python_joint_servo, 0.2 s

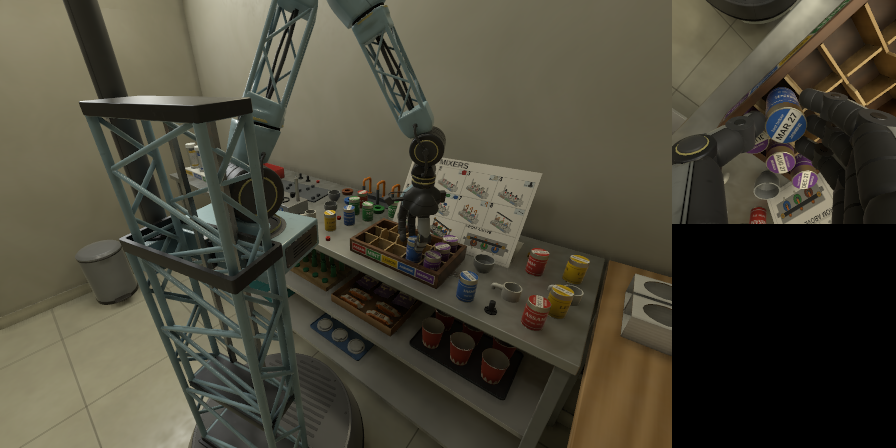R joints 26 20 -30 135 31 30 -113, 346 -343 912, 7 4 -100, 85 51 8, 41, tips 0 -31 176, 30 24 177, 0 33 179, -30 25 177. Torso joints 478. Base. Camera -435 -510 1367, 78 43 -46, 47 -88 -3
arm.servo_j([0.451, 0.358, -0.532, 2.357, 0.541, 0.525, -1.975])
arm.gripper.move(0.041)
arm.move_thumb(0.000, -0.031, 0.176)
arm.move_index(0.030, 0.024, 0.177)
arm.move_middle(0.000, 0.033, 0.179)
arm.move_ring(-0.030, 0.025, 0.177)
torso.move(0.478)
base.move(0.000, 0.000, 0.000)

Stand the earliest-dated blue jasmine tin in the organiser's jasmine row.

arm.servo_j([0.499, 0.392, -0.483, 2.367, 0.602, 0.480, -2.036])
arm.gripper.move(0.026)
arm.move_thumb(0.000, -0.026, 0.174)
arm.move_middle(0.000, 0.025, 0.177)
